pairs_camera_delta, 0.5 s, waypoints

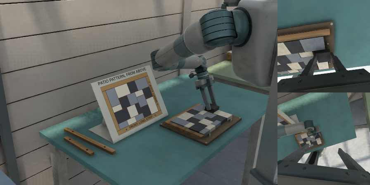R 495 -330 1543, -1 93 37, 94 -12 32, 128. L 414 77 1677, 29 95 8, 68 -27 68, 57. Base. Camera 1628, 1 -93 -38

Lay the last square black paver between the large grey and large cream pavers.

R: position x=+0 y=+0 z=+0 rotation rx=+0.0 ry=+0.0 rz=-0.1 | L: position x=-1 y=+16 z=+7 grip=-10 | base forward=+0 left=+0 turn_left=+0.0
